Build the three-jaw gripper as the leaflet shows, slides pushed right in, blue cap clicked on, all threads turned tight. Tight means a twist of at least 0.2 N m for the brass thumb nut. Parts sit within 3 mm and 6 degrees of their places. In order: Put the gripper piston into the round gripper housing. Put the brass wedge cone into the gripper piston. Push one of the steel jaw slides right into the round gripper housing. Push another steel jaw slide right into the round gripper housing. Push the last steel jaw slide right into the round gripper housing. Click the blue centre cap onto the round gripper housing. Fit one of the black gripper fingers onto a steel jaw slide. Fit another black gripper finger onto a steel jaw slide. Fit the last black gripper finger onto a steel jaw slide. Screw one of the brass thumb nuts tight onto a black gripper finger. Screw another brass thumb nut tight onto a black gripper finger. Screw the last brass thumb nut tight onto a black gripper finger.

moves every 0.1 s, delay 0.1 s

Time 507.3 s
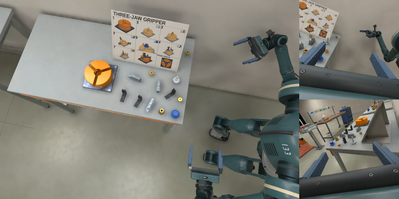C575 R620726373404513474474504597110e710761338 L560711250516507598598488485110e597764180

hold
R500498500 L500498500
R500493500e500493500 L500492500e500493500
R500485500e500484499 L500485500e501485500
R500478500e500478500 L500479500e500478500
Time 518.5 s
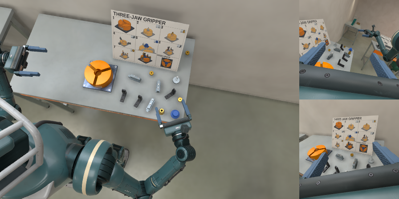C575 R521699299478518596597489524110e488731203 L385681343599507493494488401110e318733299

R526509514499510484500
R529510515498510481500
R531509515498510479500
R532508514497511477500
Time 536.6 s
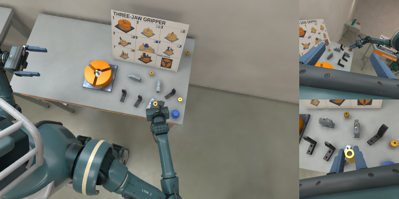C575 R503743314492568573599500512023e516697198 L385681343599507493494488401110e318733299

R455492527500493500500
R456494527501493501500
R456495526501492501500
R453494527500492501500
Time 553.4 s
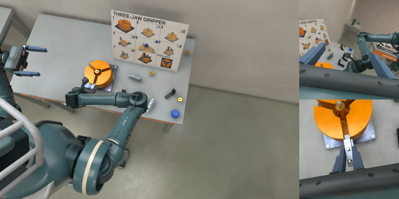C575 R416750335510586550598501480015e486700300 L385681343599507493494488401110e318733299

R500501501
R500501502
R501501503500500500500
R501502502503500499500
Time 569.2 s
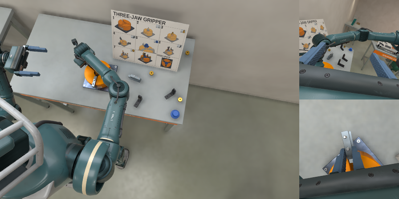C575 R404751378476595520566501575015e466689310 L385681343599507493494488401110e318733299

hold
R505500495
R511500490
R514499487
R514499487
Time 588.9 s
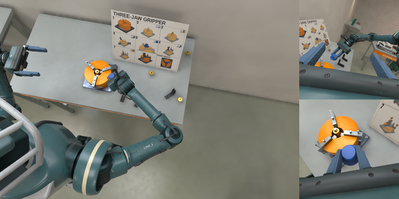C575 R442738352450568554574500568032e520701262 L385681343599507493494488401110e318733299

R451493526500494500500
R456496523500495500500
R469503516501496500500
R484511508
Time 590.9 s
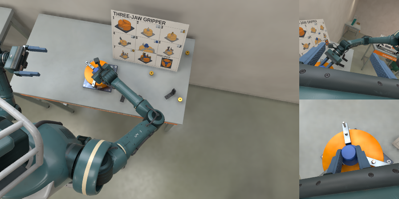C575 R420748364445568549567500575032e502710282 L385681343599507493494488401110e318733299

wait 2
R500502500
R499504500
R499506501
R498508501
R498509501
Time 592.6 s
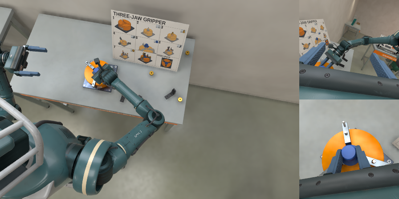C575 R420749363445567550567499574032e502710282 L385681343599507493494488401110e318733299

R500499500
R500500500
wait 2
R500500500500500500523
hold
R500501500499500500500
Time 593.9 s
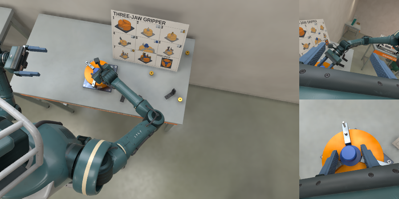C575 R420748364445568549567500574055e502710282 L385681343599507493494488401110e318733299

R503475498499502499500 L489507510500492504500
R510475494498508498500 L483512515500488507500
R517484490497514497500 L480515518500485509500
R522496487496518497500 L478516519500483509500
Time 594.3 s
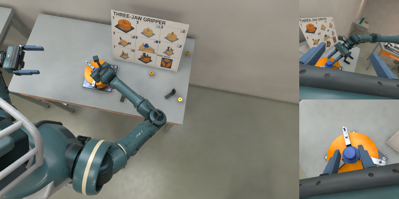C575 R423740362450570552572500569043e504708282 L380684348599514506507489401110e315733297

R523503486495519496500e508501490 L477515520500482509500
R524508486494519496500 L477516520499482509500
R523508485494519497500 L477516520499482510500
R523509485495519497500 L476516519498483509500e491498491
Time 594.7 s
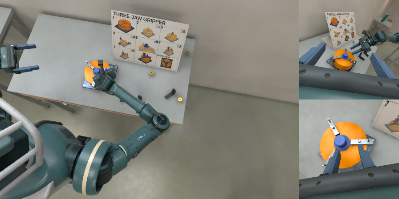C575 R433742356469576558588500547043e508708277 L371691356591527530534491406110e308732292

R523508484495519497500 L475516519497483509500
R523508484494519498500 L475516519497483509500
R523508484494519499500 L476515519496482509500
R523509484493519499500 L475516519495482508500
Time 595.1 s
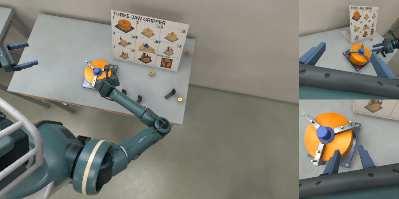C575 R443745349488581557598501520043e509710273 L360698364577540550557494418110e303731288

R523508484493519499500 L475516518495483508500
R523508483494518499500 L475516518495483508500
R522508483494518500500 L475516517494482507500e497497502
R522508483494519500500 L474515517494482507500
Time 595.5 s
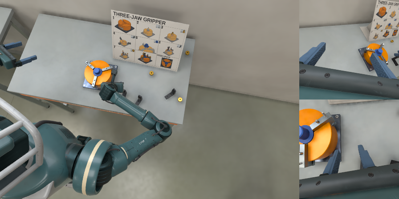C575 R452748342503586551600501493043e510712269 L350704372557552564576496435110e299728287

R520507484494517500500 L474515517493483506500
R515505487495513500500 L475515516493483506500
R511504492497509501500 L476514514493484505500
R506502496499505500500 L482511511495488504500
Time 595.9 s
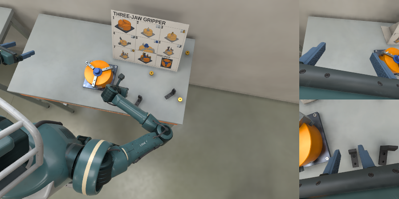C575 R460751336512590543596500471043e511713266 L339711379535563570590498457110e298726289

L487507508497491503500
L493503504498495502500
hold
hold
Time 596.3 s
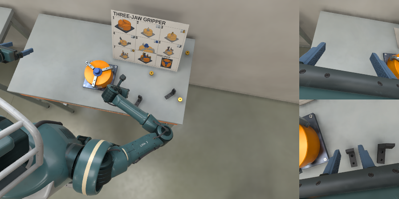C575 R461751335514590542595500468043e511713265 L335713382525567570594500467110e297725291

hold
R499509500
R499517500
R500521499
R500519500
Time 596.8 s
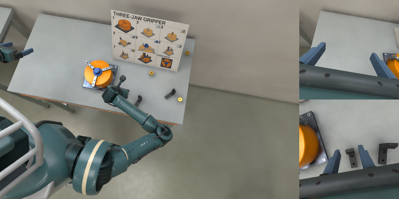C575 R460755335514590542595500469043e511714265 L335713382525567570594500467110e297725292

R500517500
R500513500
R500508500
hold
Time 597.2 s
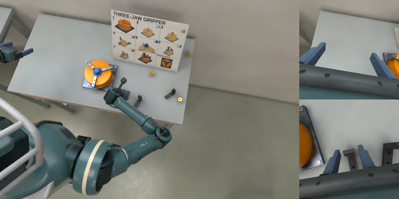C575 R460762335514590542595500469043e510716263 L335713382525567570594500467110e297725292

hold
hold
R500500500500500500460
R500500500500500500460
R500500500500500500462
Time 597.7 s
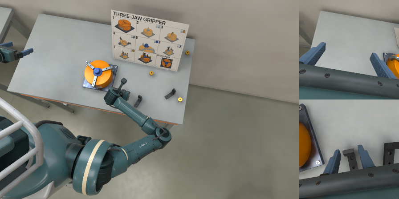C575 R460763335514590542595500469038e510717263 L335713382525567570594500467110e297725292

hold
hold
hold
R500494500
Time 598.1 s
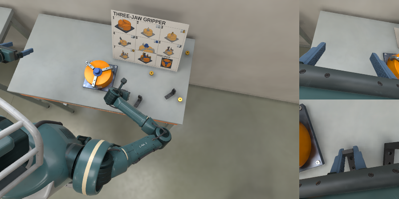C575 R460763335514590542595500469021e510717263 L335713382525567570594500467110e297725292

R500483500e504492505
R496472502
R489464506
R477465511499499501500
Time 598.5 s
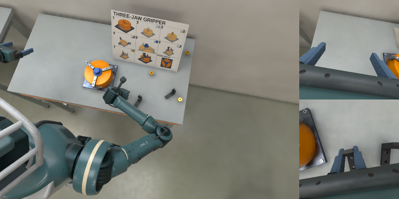C575 R460757335514590542595500469021e511714265 L335713382525567570594500467110e297725291

R465472516499497500500e479493538
R458478519500496500500e477483545
R456480520500496500500e476477546
R457481520500497500500e474475543
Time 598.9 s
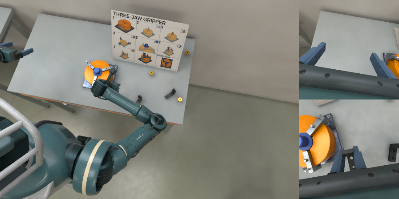C575 R447744341512590542596500472021e503710280 L335713382525567570594500467110e297725291

R457480520500497500500e469481537
R458480519500497501500e469480532
R460482518500496501500e470478528
R469489514e475484520
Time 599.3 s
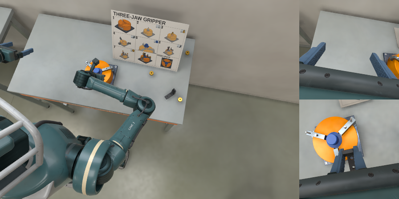C575 R429736350510590542597500476021e491701297 L335713382525567570594500467110e297725291

R482503508
R493509503501499500500
hold
hold
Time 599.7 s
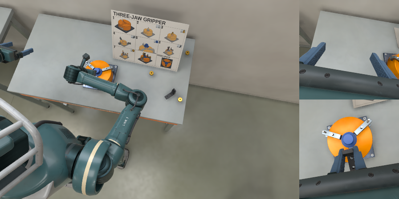C575 R420735354509590543598500479021e484698302 L335713382525567570594500467110e297725291

R500500500
hold
R500503500
R500506499500500501500
R500508499
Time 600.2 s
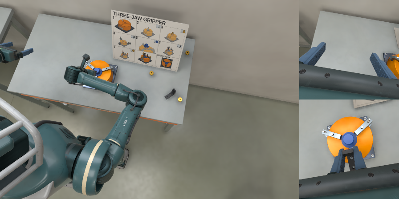C575 R420736354509590543598500479021e484698302 L335713382525567570594500467110e297725291

R500507500
R500505500
hold
hold
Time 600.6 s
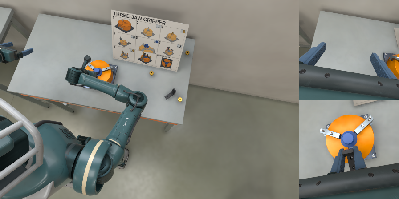C575 R420739354508590543598501479021e484700301 L335713382525567570594500467110e297725291

R500500500
hold
R500502500
R500506500
R500509500
R500508500
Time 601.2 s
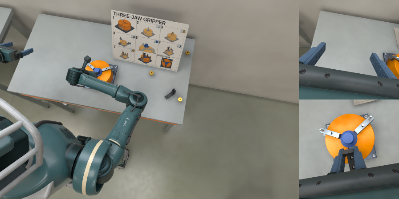C575 R420740354508590543598501479021e484700301 L335713382525567570594500467110e297725291

R500505500
hold
hold
hold
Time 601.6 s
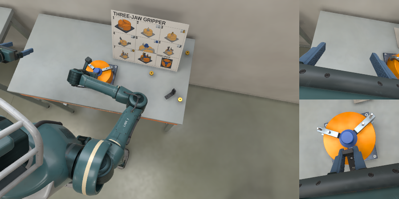C575 R420742354508590543598501479021e484701300 L335713382525567570594500467110e297725291

R500500500500500500523
hold
hold
hold
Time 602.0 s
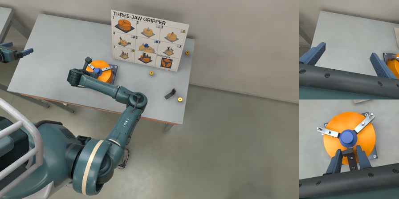C575 R420742354508590543598501479039e484701300 L335713382525567570594500467110e297725291

hold
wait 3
R500489500
R501476500
R505463499500501500500
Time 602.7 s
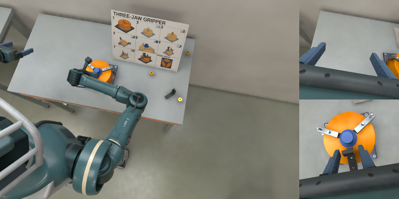C575 R420741354508590543598501479044e484701300 L335713382525567570594500467110e297725291

R512461495500502500500
R527478489500504500500
R541501483499507500500
R548515480499508500500
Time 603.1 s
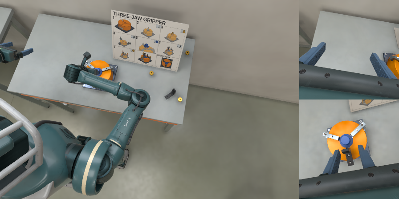C575 R425727352509590543597501477044e489695301 L334713382525567570594500467110e297725291

R548519479500508499500
R546521479500508499500
R546521480499507500500
R547520480500507500500
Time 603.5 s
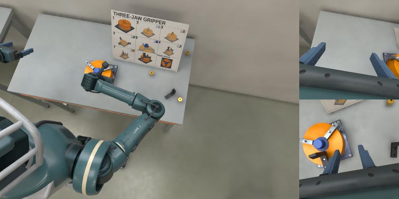C575 R445735343515590541594501466044e504699288 L335713382525567570594500467110e297725291

R547520480500508500500
R546520480500508499500
R546519480499507499500
R545519480499507499500
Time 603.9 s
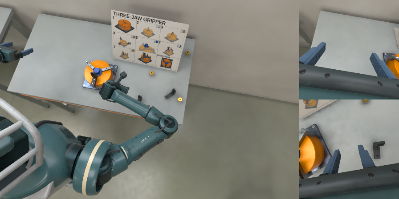C575 R465743334519590540590501455044e517699271 L335713382525567570594500467110e297725291

R541518482500507500500
R532514486500505500500
R522509491500503500500
R511504495
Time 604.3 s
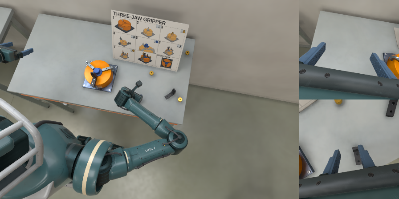C575 R482750327523590537585500447044e525696256 L335713382525567570594500467110e297725291

hold
R500500500
hold
R500501500
R500508500500501500500
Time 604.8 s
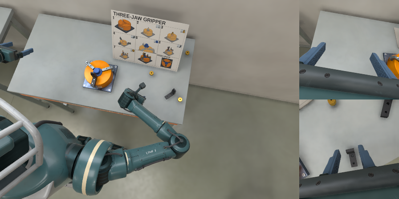C575 R484752325523590537584500446044e526695253 L335713382525567570594500467110e297725291

R500517500e498504502
R500520500
R500519500
R500517499
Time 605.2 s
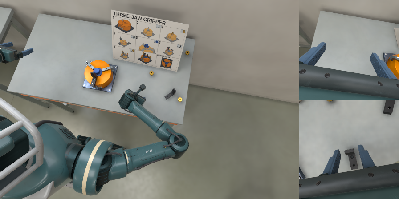C575 R484758325523590537584500446044e525697253 L335713382525567570594500467110e297725291

R500514499
R500508500
hold
hold
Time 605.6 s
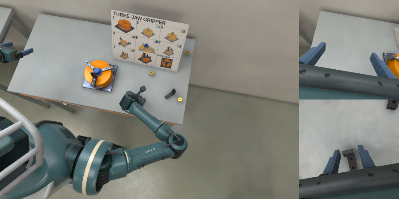C575 R484763325523590537584500446044e524699253 L335713382525567570594500467110e297725291

hold
R500500499500500500460
R500500500500500500460
R500500500500500500460
R500500500500500500467
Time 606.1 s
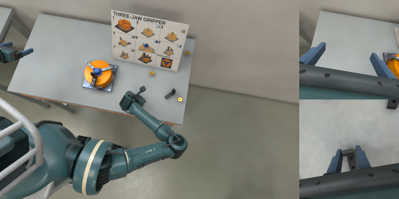C575 R484763325523590537584500446028e524699253 L335713382525567570594500467110e297725291

hold
hold
R500493500
R499481501500499500500
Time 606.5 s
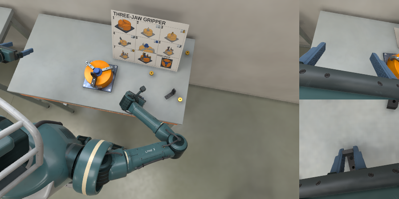C575 R484763325523590537584500446021e524699253 L335713382525567570594500467110e297725291

R495474505500494500500
R490477509500487500500
R486484512500483500500
R485490513500481500500
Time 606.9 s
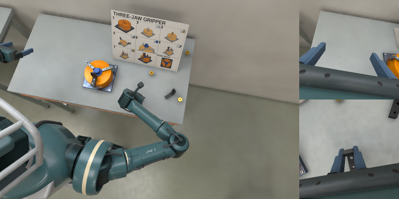C575 R482754327519590539590500457021e525696254 L335713382525567570594500467110e297725291

R484493513500480500500
R484494513500480500500
R484494512500481500500e500494508
R484494512500481501500
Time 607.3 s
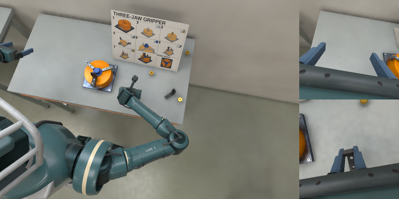C575 R475751333507590543599500484021e525695257 L335713382525567570594500467110e297725291

R484494512500480501500
R484494512500480500500
R484493512500481500500
R484494511500481501500
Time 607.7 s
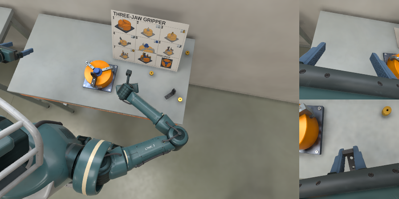C575 R468748338495590543599500513021e524693261 L335713382525567570594500467110e297725291

R484494511500481501500
R484494511501481500500
R484493511501480500500
R484494511500480500500
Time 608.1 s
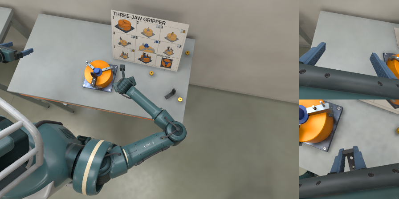C575 R461745343483590540592500539021e523692265 L335713382525567570594500467110e297725291

R484494511500480500500
R484494511500481500500
R485494511500481501500
R485493510500481501500
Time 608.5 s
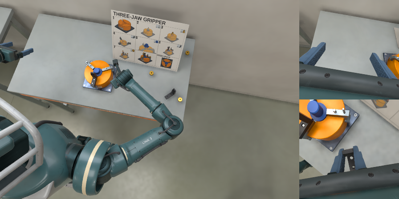C575 R455743348472590534577500564021e520692271 L335713382525567570594500467110e297725291

R485494510500480500500
R485494510500480500500
R485494510500481500500
R485493510500481500500
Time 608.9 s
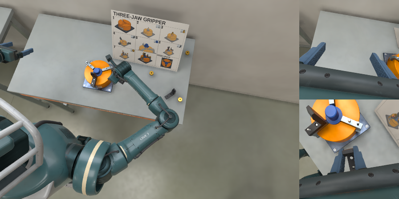C575 R448740352463590524555501583021e516691278 L335713382525567570594500467110e297725291

R485493510500480500500
R485494510500480500500
R485494510501481500500
R486494510501481500500
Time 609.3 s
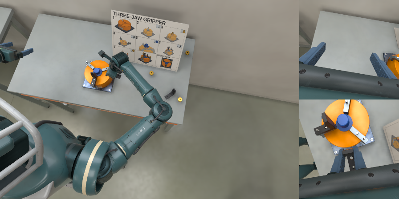C575 R442738356458590512529501596021e510691287 L335713382525567570594500467110e297725291

R486494509500481500500
R486494509500480500500
R486494510500480500500
R486494510500481500500
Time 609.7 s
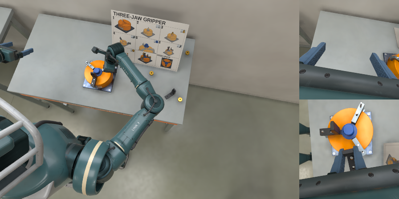C575 R436735360456590500501500600021e501689295 L335713382525567570594500467110e297725291

R487493509500481500500
R488494509500482500500
R490500507500485500500
R494508505501491500500
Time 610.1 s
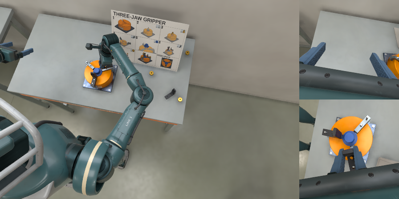C575 R431733364457590488474500597021e490687303 L335713382525567570594500467110e297725291

R498511502501496500500
R499507500500499500500
R500502500
hold
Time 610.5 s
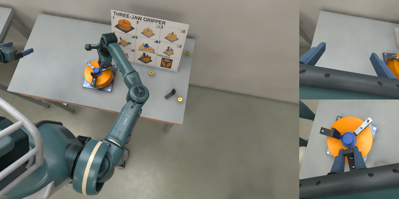C575 R430736365458590486469500595021e486687305 L335713382525567570594500467110e297725291

hold
R500503499
R500506499
R500508499
R500506500
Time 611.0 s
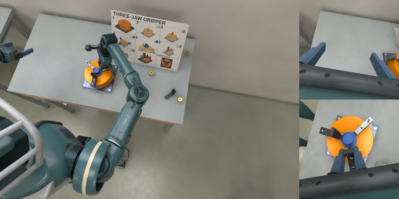C575 R430737365458590486469500595021e486688305 L335713382525567570594500467110e297725291

R500504500
hold
hold
hold
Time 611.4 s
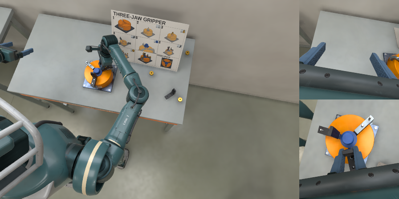C575 R430739365458590486469500595021e486689305 L335713382525567570594500467110e297725291

R500504500
R500508500
R499509500
R499507500
hold
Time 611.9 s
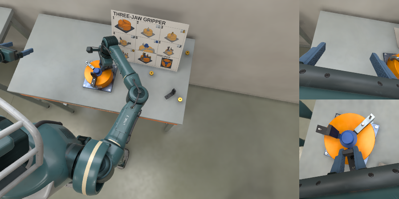C575 R430742365458590486469500595021e485690304 L335713382525567570594500467110e297725291

hold
R500501500500499500500
hold
R500501500500500500500
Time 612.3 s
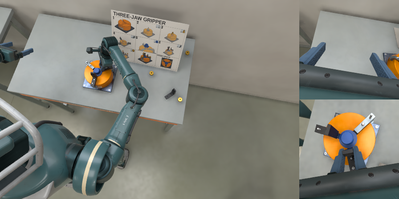C575 R430742365459590486469500595021e485690304 L335713382525567570594500467110e297725291

hold
hold
R500501500500500500523
hold
hold
